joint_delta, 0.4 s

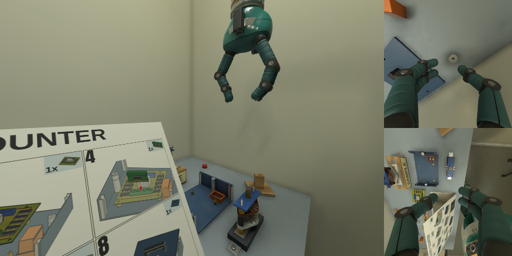R joints 106 70 -68 103 -68 101 26, 423 -206 321, 0 1 -100, -83 -55 -1, 39, tips 0 -29 146, 12 28 146, -12 28 147. L joints 75 85 -89 58 -69 72 59, 444 625 73, -1 0 -100, 27 96 0, 38, tips 0 28 146, 12 -27 147, -12 -27 146. Torso joints 481. Base. Camera 196 -27 279, 95 -29 -11, -29 -96 0

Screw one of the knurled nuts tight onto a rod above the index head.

Rt500500500i500500500m500499500 L465466499447513472502499t500500500i500500500m500500500 B500500500
